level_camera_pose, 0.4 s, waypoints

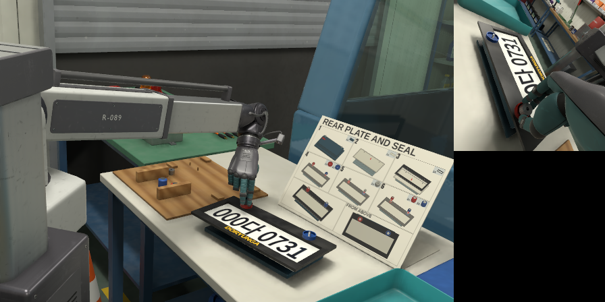R 98 566 1220, 0 100 0, -15 0 -99, 19, tips 15 30 122, 24 65 123, 6 63 122, -8 29 65, -17 31 57. Base. Camera 1444, 3 34 94, 100 -8 0
R524641555500600500485500401019t500500500i500500500m500500500r500500500l500500500 B500500500

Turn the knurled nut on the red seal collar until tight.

R524641555499600500564501423034t500494500i500508500m500511500r499501505l500500507
